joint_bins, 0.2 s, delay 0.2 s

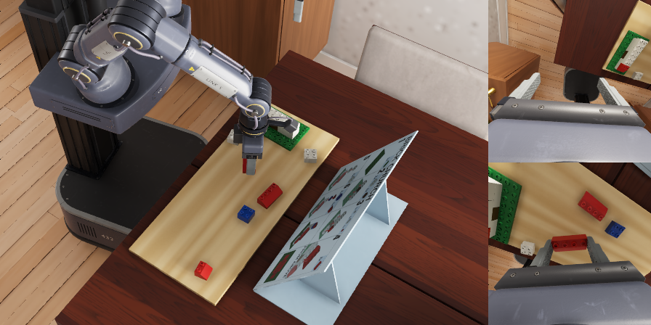R joints 0 38 0 96 -27 50 -2, 494 -220 94, -1 0 -100, 34 -94 0, 63. L joints -10 23 -1 89 -21 72 16, 478 204 247, 0 0 -100, 0 -100 0, 110. Torso joints 468. Base. Camera 797 -1137 1391, -20 56 -81, 93 36 3

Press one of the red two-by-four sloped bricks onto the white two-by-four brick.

116 140 140 122 119 134 103 123 128 128 128 128 128 128 128 255 128 128 128 128
